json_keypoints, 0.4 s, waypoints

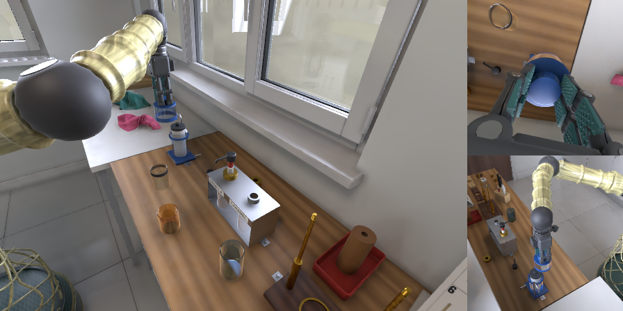R 783 -300 274, 0 -1 -100, 41 91 -1, 41. Camera 298 -979 572, 67 48 -56, 61 -79 4
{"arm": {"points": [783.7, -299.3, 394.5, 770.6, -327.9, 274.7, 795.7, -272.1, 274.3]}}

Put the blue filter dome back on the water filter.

{"arm": {"points": [821.3, -313.6, 349.3, 821.0, -340.9, 229.6, 822.4, -289.5, 228.9]}}
